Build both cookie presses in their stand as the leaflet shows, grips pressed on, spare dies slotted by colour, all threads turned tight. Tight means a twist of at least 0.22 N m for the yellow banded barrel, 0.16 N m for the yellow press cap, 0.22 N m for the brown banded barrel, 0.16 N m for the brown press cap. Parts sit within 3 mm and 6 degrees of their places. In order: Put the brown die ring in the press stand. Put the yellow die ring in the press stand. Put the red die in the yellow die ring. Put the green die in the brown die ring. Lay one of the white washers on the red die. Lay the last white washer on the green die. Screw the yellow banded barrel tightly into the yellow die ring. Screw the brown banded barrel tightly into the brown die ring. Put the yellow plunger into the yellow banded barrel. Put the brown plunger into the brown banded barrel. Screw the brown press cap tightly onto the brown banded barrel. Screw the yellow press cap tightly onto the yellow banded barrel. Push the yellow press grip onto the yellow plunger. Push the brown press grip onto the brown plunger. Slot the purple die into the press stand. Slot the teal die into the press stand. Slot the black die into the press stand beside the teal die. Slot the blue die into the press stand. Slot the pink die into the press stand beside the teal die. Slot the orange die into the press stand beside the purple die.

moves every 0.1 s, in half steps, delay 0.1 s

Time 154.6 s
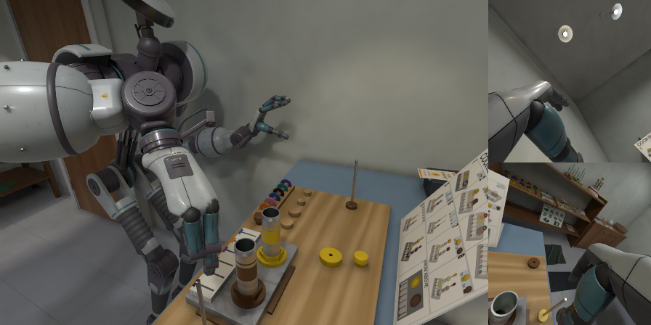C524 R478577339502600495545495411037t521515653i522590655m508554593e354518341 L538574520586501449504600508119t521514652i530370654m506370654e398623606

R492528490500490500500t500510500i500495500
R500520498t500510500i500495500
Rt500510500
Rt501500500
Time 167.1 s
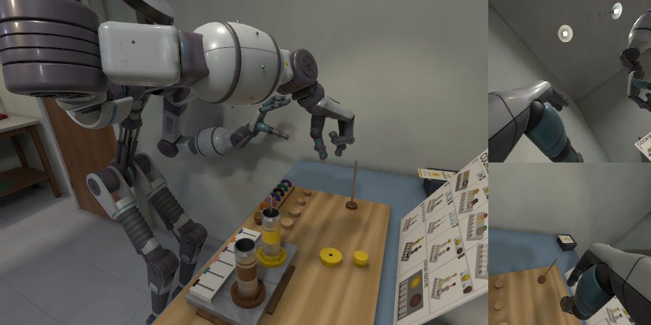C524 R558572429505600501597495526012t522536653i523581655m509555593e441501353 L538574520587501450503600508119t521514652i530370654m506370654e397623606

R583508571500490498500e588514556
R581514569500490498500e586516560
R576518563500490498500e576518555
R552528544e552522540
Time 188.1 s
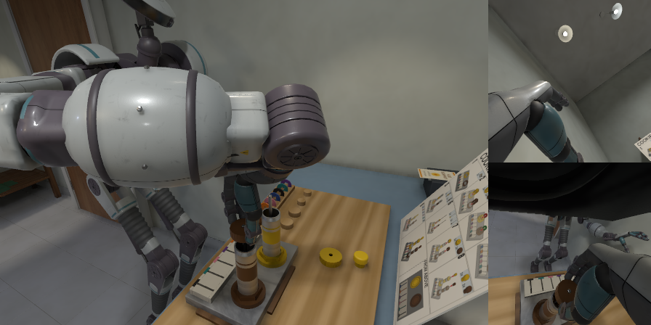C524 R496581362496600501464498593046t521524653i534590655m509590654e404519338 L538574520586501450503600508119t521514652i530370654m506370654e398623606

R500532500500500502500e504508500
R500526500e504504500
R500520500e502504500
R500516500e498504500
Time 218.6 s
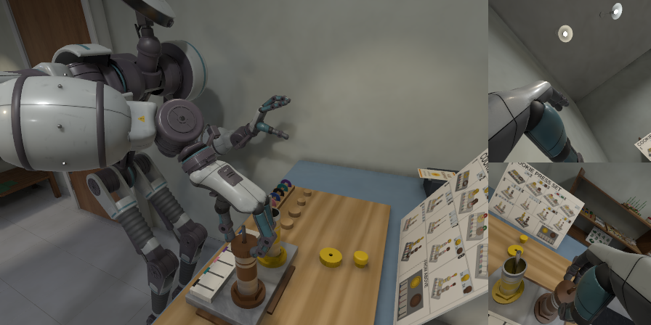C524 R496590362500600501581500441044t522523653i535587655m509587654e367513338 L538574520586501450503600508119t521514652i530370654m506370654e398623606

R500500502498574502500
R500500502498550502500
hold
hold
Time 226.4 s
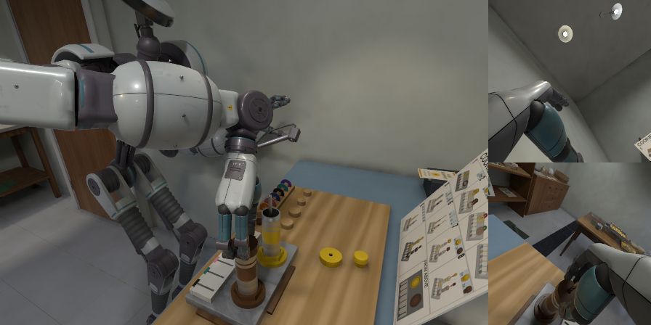C524 R495590362501600500462500408044t522525653i534588655m509589654e408507340 L538574520586501450503600508119t521514652i530370654m506370654e397623606

hold
hold
Rt502516497i498492498m500493498
R502500500500498500500t500505499i499497499m500498499
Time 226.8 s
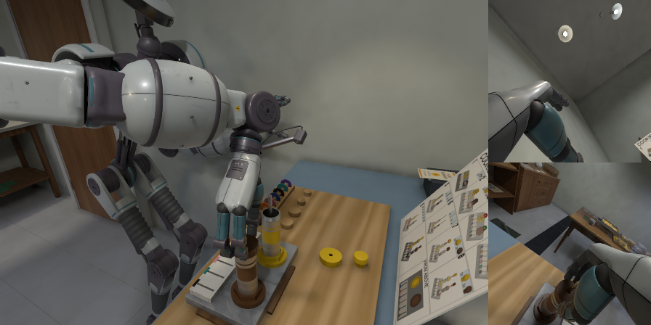C524 R495590362500600500456500410044t522525653i534588655m509588654e409507340 L538574520586501450503600508119t521514652i530370654m506370654e397622606

Rt500499500i500501500m500501500
hold
Ri500501500m500501500
R500500500500494500500t501500500i500501500m500501500
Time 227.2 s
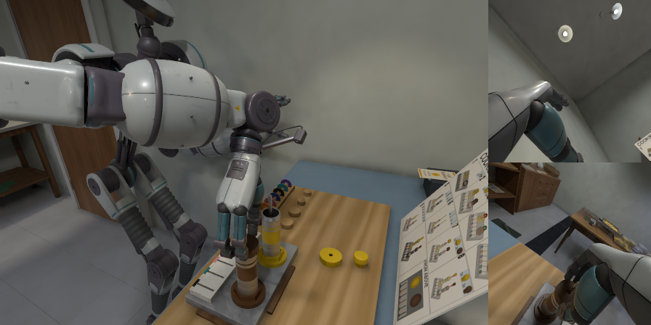C524 R495590362500600500457500410047t522522653i534590655m509590654e409507340 L538574520586501450503600508119t521514652i530370654m506370654e398622606

R500500500500464500500t500498500i500503500m500503500
R500500498502432500500t500494500i500508500m500508500
R498500498502414500500t499494500i500506500m500508500e414500489
R498500500500408500500t499497500m500504500
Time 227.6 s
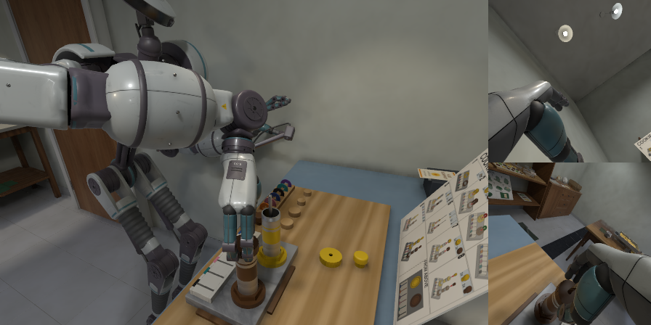C524 R496590362499600500487500401057t522519653i534596655m509595654e404507339 L538574520586501450503600508119t521514652i530370654m506370654e398622606

R498500502500408498500t499501500e392516492
R500500500502414498500
R500500498502444498500
hold
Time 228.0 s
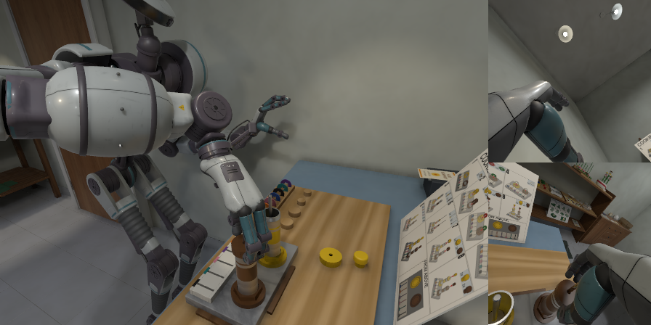C524 R495590362499600500546500411059t522518653i534597655m509598654e384509337 L538574520586501450503600508119t521514652i530370654m506370654e398622606

hold
R502500502500500498500
hold
hold
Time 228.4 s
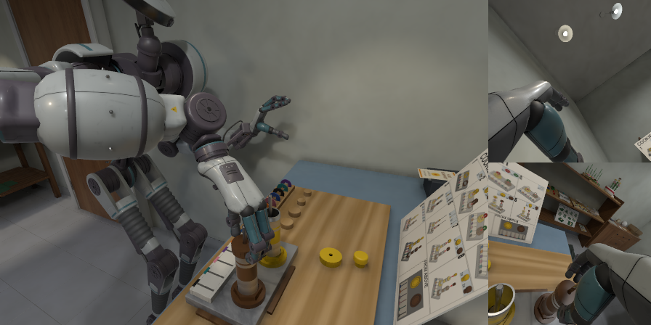C524 R496590362500600500550500413059t522518653i534597655m509598654e380511337 L538574520586501450503600508119t521514652i530370654m506370654e398622606

Rt500502500i500498500m500499500
R500502498500502500500t500505500i500495500m500496500
Rt500505500
R500500500t500505500i500495500m500496500
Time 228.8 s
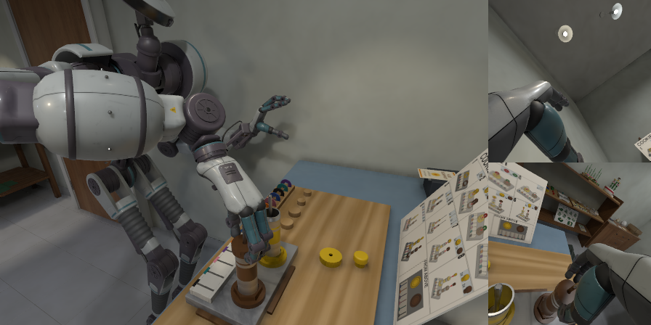C524 R495590362500600500549500413053t522521653i534594655m509595654e380511337 L538574520586501450503600508119t521514652i530370654m506370654e397622606

Rt500499500i500495500m500496500
Ri500499500m500496501
Rm500496501
R500500500500502500500m500495500
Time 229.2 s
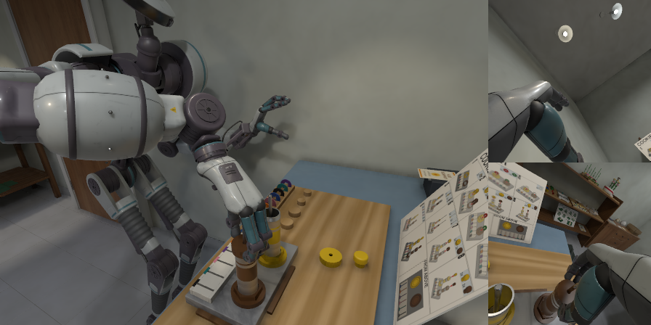C524 R495590362500600500549500413050t521521653i534591655m509591655e380511337 L538574520586501450503600508119t521514652i530370654m506370654e397622606

R500500500500516500500t500502500i500499500m500499500e520488501
R500500500500532500500t501510499i499495499m500496498
R502500502500544500500t501518497i499491498m500493497
R502502502500548500500t502522496i499489498m500490497
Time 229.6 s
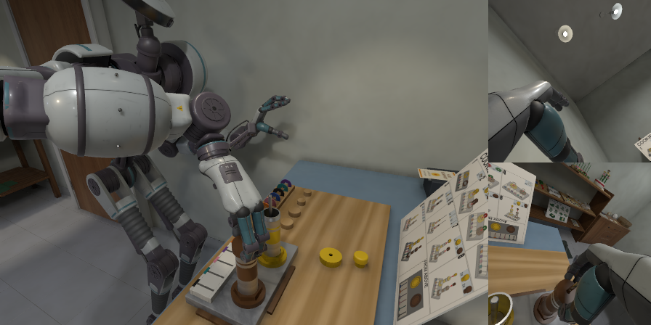C524 R495590362501600500536500407046t521522653i534590654m509588654e384509337 L538574520586501450503600508119t521514652i530370654m506370654e398623606

R502502500500534502500
R500502500500514502500t502521496i499489498m500490497
hold
Rt503521496
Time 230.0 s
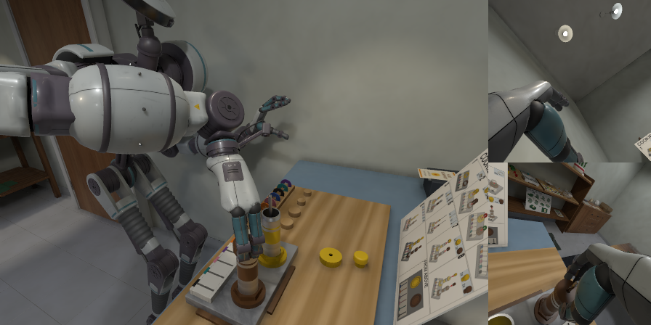C524 R496590362500600500517500401044t521524653i534589654m509588654e392509337 L538574520586501450503600508119t521514652i530370654m506370654e398623606

R500502500500504500500e508490502
R500502500500524500500
R500500500500540500500
R502500500500534500500
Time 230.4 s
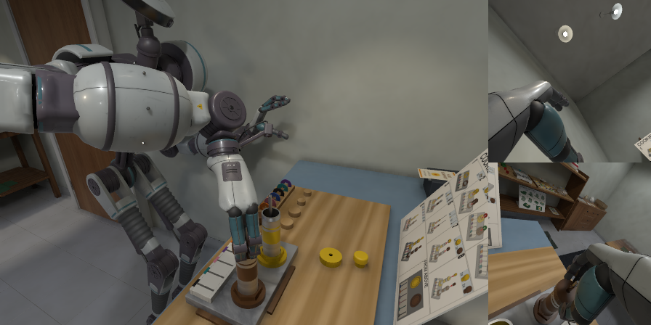C524 R495590362501600500507500400044t521524653i534589654m509588654e394507338 L538574520586501450504600508119t521514652i530370654m506370654e398623606

hold
hold
hold
R502502500502524500500
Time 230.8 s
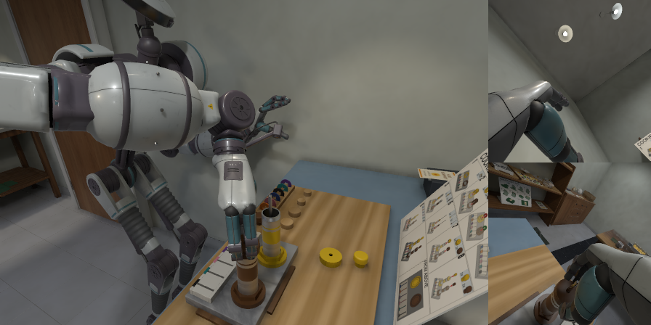C524 R495590362500600500496500400044t521524653i534589654m509587654e398507338 L538574520586501450503600508119t521514652i530370654m506370654e398623606

R502502500500542500500e544498506
R504500502500534502500
R502500500500514502500
hold
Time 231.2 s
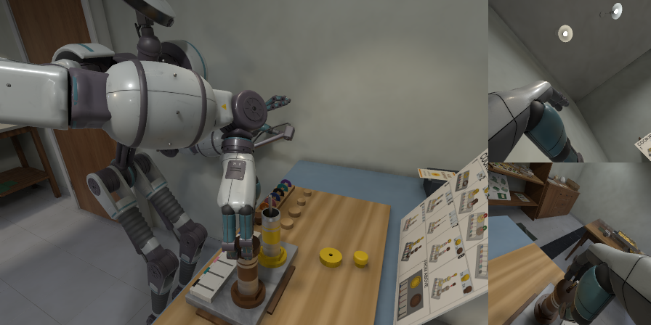C524 R496590362500600500476500403044t521524653i534589654m509587654e404507339 L538574520586501450503600508119t521514652i530370654m506370654e397622606

hold
R500502500500504500500
R502502500500524500500
R502500502500542500500e534500505
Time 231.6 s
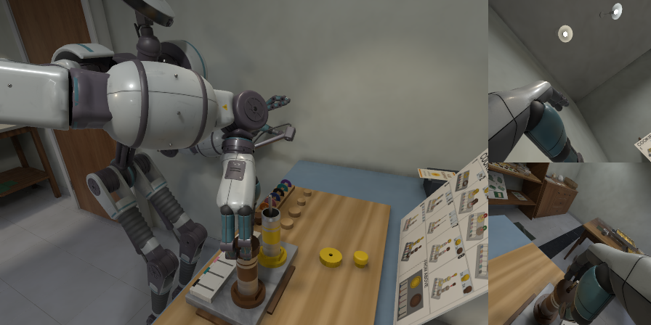C524 R495590362500600499474499404044t521524653i534589654m509587654e405507339 L538574520586501450503600508119t521514652i530370654m506370654e397622606

R502500500500534500500
hold
hold
hold
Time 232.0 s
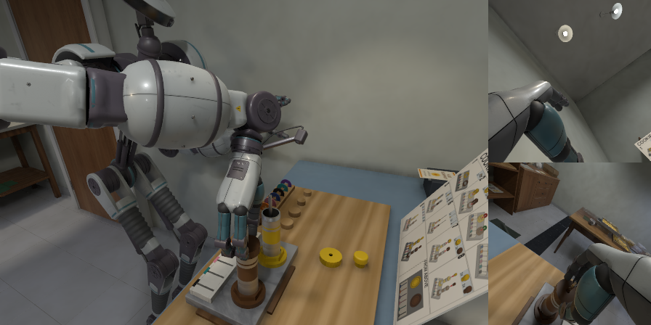C524 R495590362500600499456499410044t521524653i534589654m509587654e410507340 L538574520586501450503600508119t521514652i530370654m506370654e398623606

Rt502511498i499494499m500495499
R500500500502498500500t499500500i500499500m500499500
Rt500499500i500501500m500501500
hold
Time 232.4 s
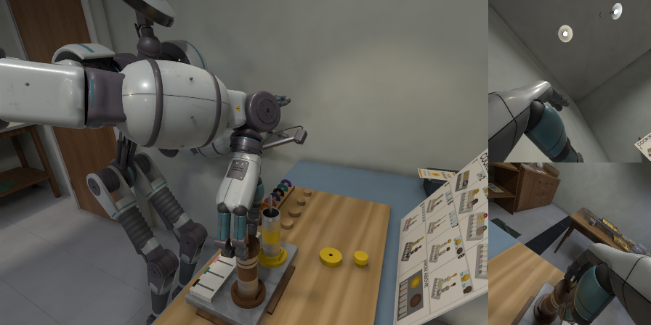C524 R495590362500600500457500410046t521522653i534590654m509588654e409507340 L538574520586501450503600508119t521514652i530370654m506370654e397623606

Rt500501500i500501500m500501500
R502502500500494500500t500499500i500501500m500502500
R502502500500464500500t500496500i500506500m500506500
R500500500500432500500t500495500i499508500m500510500e438498489
R498498498500414498500t500497500i499506500
